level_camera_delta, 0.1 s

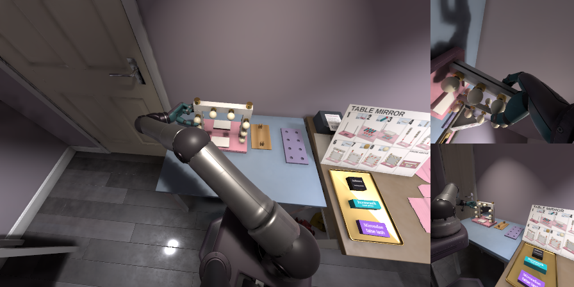R -86 574 506, 97 21 -10, 11 -1 99, 68, tips 14 5 125, 24 88 126, 6 88 125, -10 41 58, -21 40 53. Base. Camera 745, 0 85 53, 100 0 0

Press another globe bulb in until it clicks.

R500500500500500500485t502516500i499491500m500491499r500500499l500500499 B500500500
